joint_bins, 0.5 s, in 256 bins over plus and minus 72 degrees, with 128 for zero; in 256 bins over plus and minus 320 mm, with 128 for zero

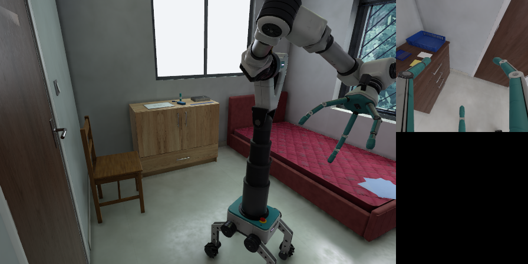R joints 136 50 -147 126 87 -111 -85, 424 -492 1166, -18 -78 -60, -86 42 -30, 175, tips 0 -95 199, 82 47 200, -82 47 200. Torso joints 443. Base. Camera 515 -1159 1404, -61 71 -35, 75 66 0

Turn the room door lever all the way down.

118 179 161 109 93 128 102 255 128 128 128 128 128 128 128 128 128 128 128 128 128
